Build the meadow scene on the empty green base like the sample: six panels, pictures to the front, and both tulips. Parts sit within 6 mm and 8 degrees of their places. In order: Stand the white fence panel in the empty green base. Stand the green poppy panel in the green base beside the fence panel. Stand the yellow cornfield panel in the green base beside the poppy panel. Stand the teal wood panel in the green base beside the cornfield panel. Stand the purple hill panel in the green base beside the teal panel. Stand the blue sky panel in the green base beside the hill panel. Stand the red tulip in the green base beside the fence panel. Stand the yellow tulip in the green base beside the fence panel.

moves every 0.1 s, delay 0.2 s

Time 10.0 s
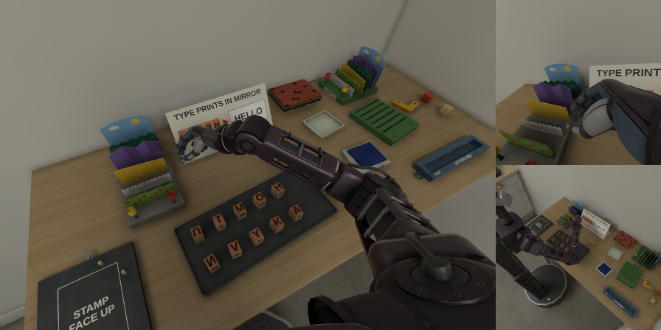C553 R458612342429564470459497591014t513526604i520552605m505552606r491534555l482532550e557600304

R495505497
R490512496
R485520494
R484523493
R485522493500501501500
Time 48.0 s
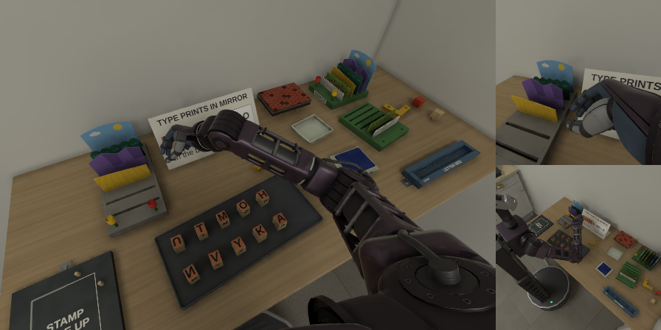C553 R450611341439575475458496591013t513527605i520552606m505552606r491534555l482533550e547600307

B498514499
B499506500
hold
hold
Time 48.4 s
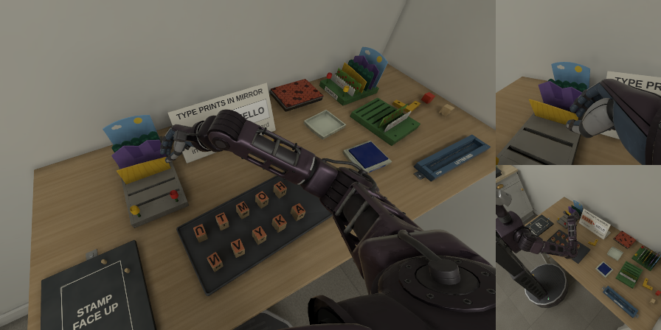C553 R450611341439575475458496591013t513527605i520552606m505552606r491534555l482533550e547600307

hold
hold
hold
R500500506
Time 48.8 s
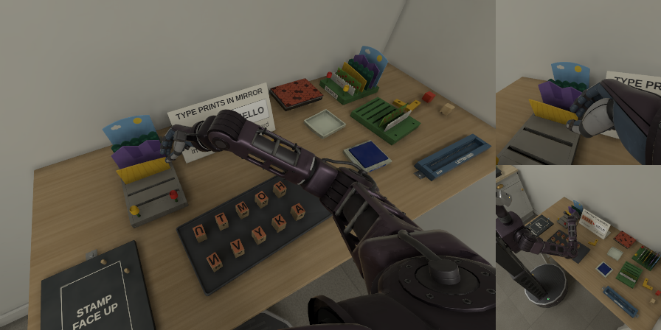C553 R449611341439575475458496591013t513527605i520552606m505552606r491534555l482533550e546600307

R501501513
R498505517
R495509515
R492511509
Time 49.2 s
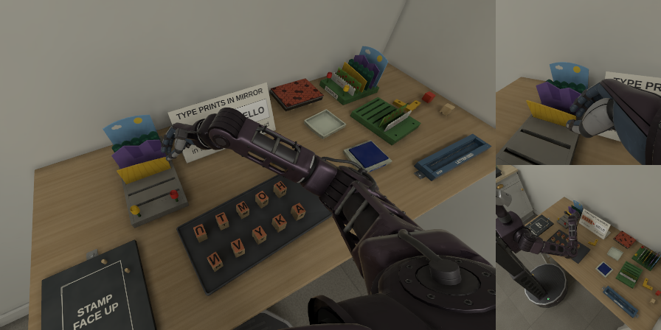C553 R449611344439575475458496591013t513527605i520552606m505552606r491534555l482533550e546599308

R492510502
R494506499
R497503498
hold
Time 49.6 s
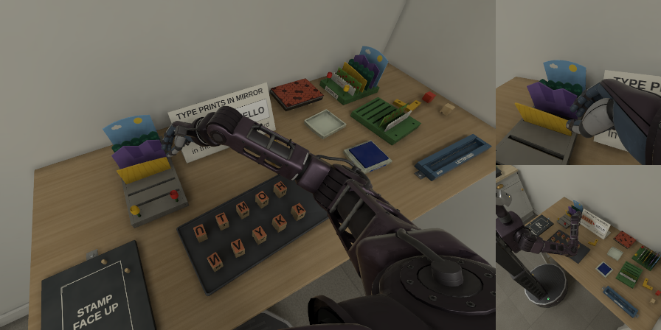C553 R448615348439575475458496591013t513527605i520552606m505552606r491534555l482533550e543599308

hold
hold
R496504498
R493509497501501500500
R490512496
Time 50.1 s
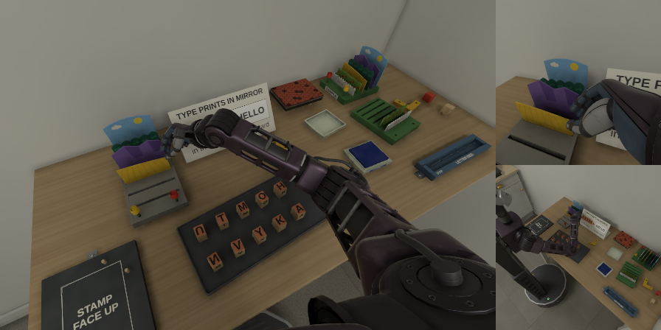C553 R446616348439575475458496591013t513527605i520552606m505552606r491534555l482533550e542599308

R490511495
R493508496
R495505497
hold
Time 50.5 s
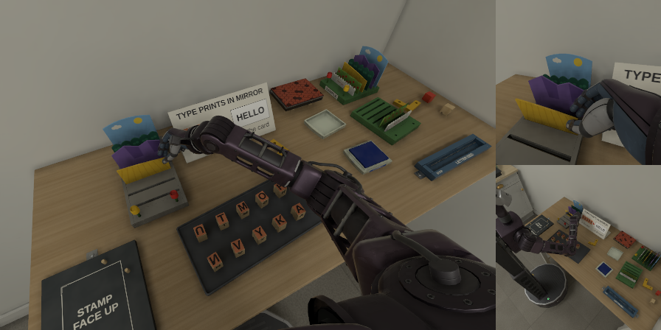C553 R444620347439575476459496591013t513527605i520552606m505552606r491534555l482533550e540602306

hold
hold
Rt500505500i500494500m500494500
hold
Rt500505500i500493500m500494500
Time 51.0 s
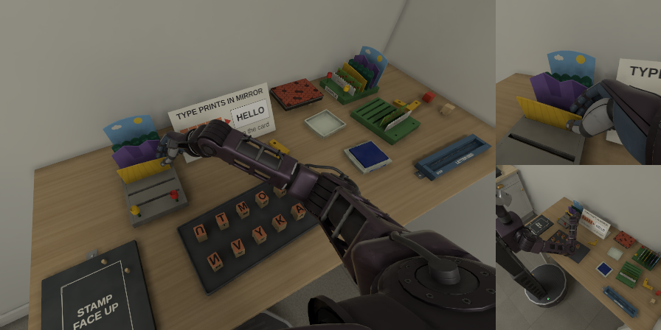C553 R442621346439575476459496591013t513527605i520552606m505552606r491534555l482533550e539602306

Rt500505500i500493500m500494500
Rt500505500
Rt500504499m500498499
Rt501509496i499496498m500497497r500500499l500500499
